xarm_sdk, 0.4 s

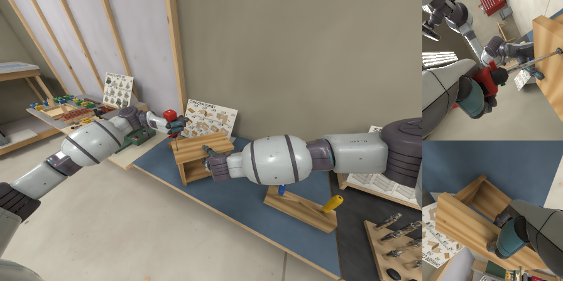R 717 229 968, 74 67 1, 2 -1 -100, 11, tips 21 41 152, 30 73 154, 5 73 154. L 705 305 1131, 71 -70 -4, 70 71 -12, 0, tips 12 -56 140, 27 -38 131, 8 -44 97. Base. Head 18 37. Camera 202 27 1448, 76 25 -60, 31 -95 0
right.set_servo_cartesian([716.5, 228.5, 968.1, -89.3, -1.1, -48.0])
right.set_gripper_position(82)
right.move_thumb(20.7, 41.0, 152.4)
right.move_index(30.3, 72.7, 154.4)
right.move_middle(4.8, 72.9, 153.9)
left.set_servo_cartesian([704.7, 304.6, 1131.3, -108.2, 82.5, -152.8])
left.set_gripper_position(0)
left.move_thumb(12.5, -55.8, 140.5)
left.move_index(27.4, -38.1, 130.8)
left.move_middle(7.7, -43.5, 97.1)
base.move(0.0, 0.0, 0.0)
head.move(18.2, 36.9)

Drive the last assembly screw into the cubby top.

right.set_servo_cartesian([719.5, 228.0, 968.2, -89.3, -0.9, -48.1])
right.set_gripper_position(0)
right.move_thumb(30.0, 76.1, 138.1)
right.move_index(28.9, 45.8, 142.3)
right.move_middle(6.2, 59.1, 147.1)
left.set_servo_cartesian([703.1, 311.3, 1128.1, -92.4, 80.8, -137.7])
left.move_thumb(17.4, -74.9, 132.8)
left.move_index(26.8, -34.6, 127.8)
left.move_middle(8.5, -38.5, 92.6)
base.move(0.2, 0.1, 0.0)
